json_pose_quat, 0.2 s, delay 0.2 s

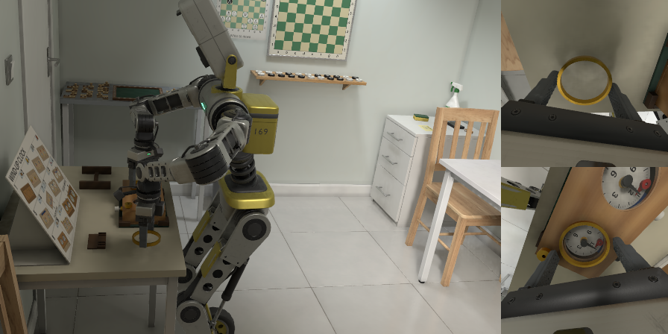R 296 -57 85, 0 0 -100, 70 71 0, 90. L 294 261 46, 0 0 -100, -26 -97 0, 82. Base. Camera 379 1680 854, -24 -90 -37, -97 21 11
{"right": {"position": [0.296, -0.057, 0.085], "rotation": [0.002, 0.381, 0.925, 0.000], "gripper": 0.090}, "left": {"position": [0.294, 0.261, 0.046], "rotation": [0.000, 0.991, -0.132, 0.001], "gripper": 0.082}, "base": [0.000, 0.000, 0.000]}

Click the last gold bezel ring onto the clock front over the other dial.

{"right": {"gripper": 0.070}, "left": {"position": [0.294, 0.261, 0.050], "rotation": [0.000, 0.991, -0.131, 0.000], "gripper": 0.072}}
